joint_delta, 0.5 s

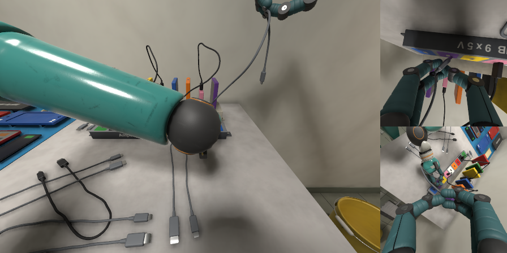R joints 77 57 -39 84 108 -89 -4, 513 -140 306, 0 57 -82, 64 63 44, 0, tips 0 -6 130, 12 3 131, -12 4 131. L joints 77 25 -93 97 2 -74 22, 545 -43 59, 87 -17 -46, 13 99 -11, 0, tips 0 4 141, 12 -10 147, -12 2 142. Torso joints 484. Base. Head 0 33. Camera 196 0 260, 84 0 -54, 0 -100 0

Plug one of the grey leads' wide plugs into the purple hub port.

R547460513487498491453500t500508495i500494496m500493496 L500503500501505502499500t500473481i500530483m500519488 B500500500 E500500
